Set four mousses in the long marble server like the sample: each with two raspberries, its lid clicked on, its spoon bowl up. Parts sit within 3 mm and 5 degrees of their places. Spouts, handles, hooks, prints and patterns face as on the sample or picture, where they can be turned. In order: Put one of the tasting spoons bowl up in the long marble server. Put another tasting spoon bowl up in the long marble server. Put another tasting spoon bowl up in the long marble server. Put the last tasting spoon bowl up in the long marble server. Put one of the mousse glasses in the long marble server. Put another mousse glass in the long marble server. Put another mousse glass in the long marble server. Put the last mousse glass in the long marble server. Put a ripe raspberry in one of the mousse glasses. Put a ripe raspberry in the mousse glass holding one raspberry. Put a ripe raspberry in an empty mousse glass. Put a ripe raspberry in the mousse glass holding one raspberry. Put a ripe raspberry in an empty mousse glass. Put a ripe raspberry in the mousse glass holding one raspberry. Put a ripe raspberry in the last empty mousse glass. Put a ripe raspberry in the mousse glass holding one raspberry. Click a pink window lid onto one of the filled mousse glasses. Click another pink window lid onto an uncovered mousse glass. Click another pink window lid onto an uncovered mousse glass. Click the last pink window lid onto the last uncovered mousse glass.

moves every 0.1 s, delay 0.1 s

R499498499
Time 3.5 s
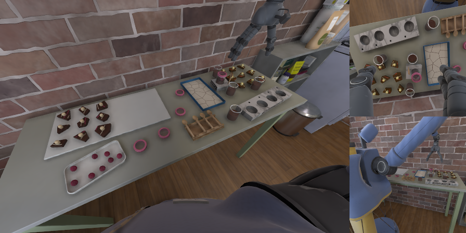C549 R586560401500600500402500479152t500408677i515590678m485590678e641456305

R499499499
hold
Re503500503
Re504498504
Re504497505
Re504496505
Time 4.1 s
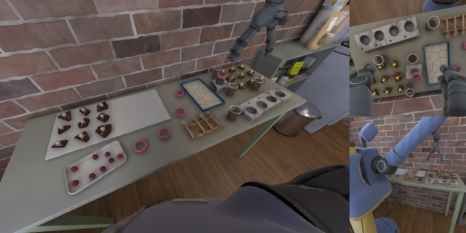C549 R586561401500600500402500479152t500408677i515590678m485590678e641456306

Re505495505
Re506495506
Re506494507
Re506493507
R499499499e506492507
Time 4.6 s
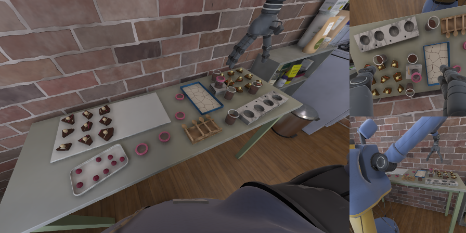C549 R586569401500600499402500479152t500408677i515590678m485590678e643460308

Re506492508
Re506491508
Re506491508
Re506491508
Re505491509
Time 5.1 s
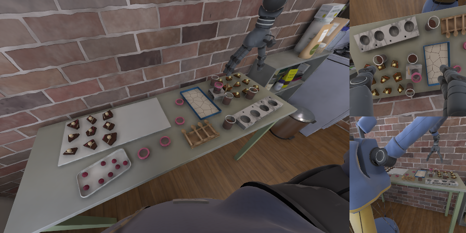C549 R586579401500600499402500479152t500408677i515590678m485590678e645463311

Re505491509
Re505491508
Re505491508
Re504491509
Re504491509
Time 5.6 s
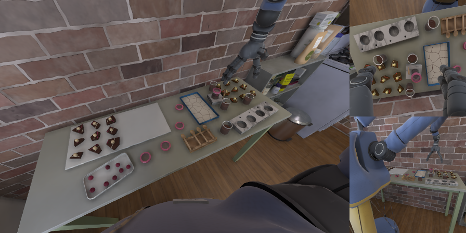C549 R586592401500600499402500479152t500408677i515590678m485590678e647469315

Re504491509
Re504491509
Re503492508
Re503493507
Re503495506
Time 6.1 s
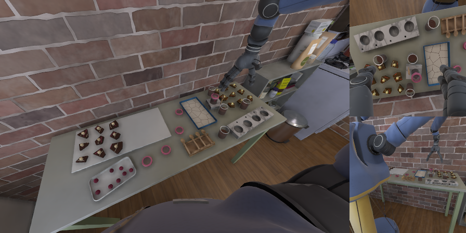C549 R586603401500600499402500479152t500408677i515590678m485590678e648474320

Re502496506
Re502497505
R499497499e502497504
Re502498503
hold
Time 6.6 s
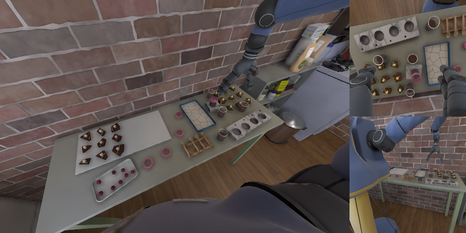C549 R586610400500600499402500479152t500408677i515590678m485590678e648477322

hold
hold
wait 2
Re501500503
hold
Re501499505
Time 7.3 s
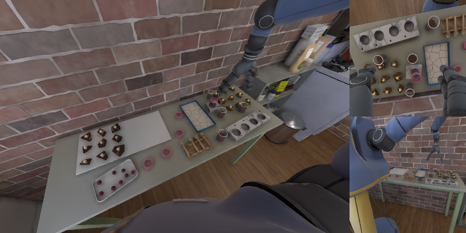C549 R586612401500600500402500479152t500408677i515590678m485590678e648478323

Re501498505
R499499499e501497506
Re501497506
Re501495506
Re501495507
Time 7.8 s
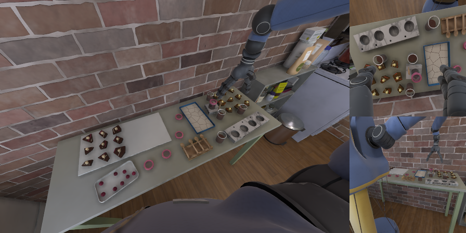C549 R586617401500600500402500479152t500408677i515590678m485590678e648480325

Re502494508
Re501493509
Re501492509
Re501492509
Re501492510
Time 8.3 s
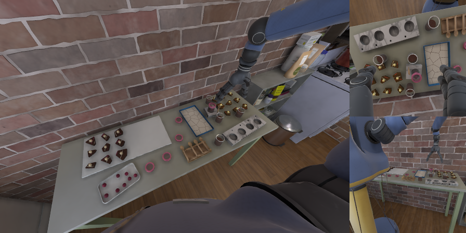C549 R586626401500600499402500479152t500408677i515590678m485590678e648484329

Re501492510
Re500492510
Re500492509
Re500493509
Re500493509
